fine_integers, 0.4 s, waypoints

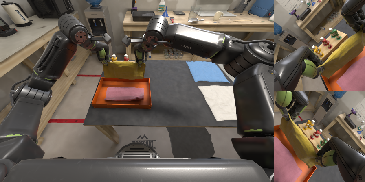R 535 -10 184, 0 2 -100, 93 36 1, 0, tips 13 37 126, 17 51 125, 3 49 126, -13 47 122, -28 49 109. L 543 169 187, 1 0 -100, -98 22 -1, 0, tips 16 -34 123, 22 -47 124, 5 -45 124, -12 -47 122, -28 -49 109. Base. Head 0 52. Camera 98 -1 495, 61 0 -79, 0 -100 0
53547,-1043,18364,-17705,-25886,-232,0,1336,3717,12552,1693,5058,12539,329,4943,12574,-1284,4722,12193,-2786,4930,10950,54298,16883,18685,-19622,24436,-137,0,1631,-3441,12349,2246,-4659,12445,487,-4460,12439,-1249,-4712,12196,-2777,-4856,10935,0,0,0,5,9086

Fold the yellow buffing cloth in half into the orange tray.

53542,-668,18365,-17703,-25906,-200,57,1686,6265,11616,1916,3576,11982,425,4329,12278,-1283,4793,12190,-2777,4927,10950,54301,17364,18603,-19639,24444,-162,0,1683,-5064,11794,1965,-3727,12019,446,-4177,12290,-1251,-4806,12199,-2776,-4930,10933,11,2,4,20,9087
